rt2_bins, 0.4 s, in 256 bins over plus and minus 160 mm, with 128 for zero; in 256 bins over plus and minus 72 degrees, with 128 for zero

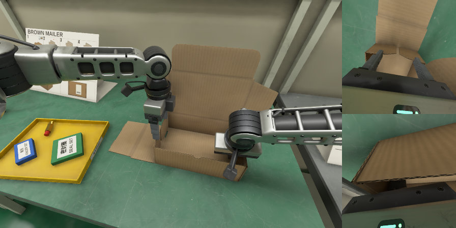R 437 -117 18, 33 -13 -93, 5 99 -13, 0. L 456 119 90, 1 0 -100, 100 -4 1, 84. Base. Head 11 41. Camera 119 17 443, 74 15 -66, 20 -98 0

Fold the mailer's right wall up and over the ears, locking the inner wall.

0 128 142 146 129 128 128 255 128 129 148 128 128 129 154 128 128 128 128 128
